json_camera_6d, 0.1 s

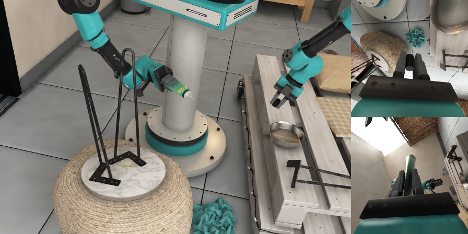R -10 -120 1288, 61 43 -67, 24 71 67, 14. L 395 -56 1361, -45 73 52, 77 61 -17, 20. Camera 1221, 9 -80 -59
{"right": {"position": [-0.010, -0.120, 1.288], "rotation": [-0.755, 0.566, -0.331, 0.236, 0.706, 0.668], "gripper": 0.014}, "left": {"position": [0.395, -0.056, 1.361], "rotation": [0.441, -0.320, 0.838, 0.774, 0.608, -0.175], "gripper": 0.020}}

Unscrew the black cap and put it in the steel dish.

{"right": {"position": [-0.006, -0.110, 1.293], "rotation": [-0.782, 0.484, -0.393, 0.132, 0.744, 0.655], "gripper": 0.011}, "left": {"position": [0.435, -0.042, 1.389], "rotation": [0.120, -0.536, 0.836, 0.943, 0.324, 0.072], "gripper": 0.014}}
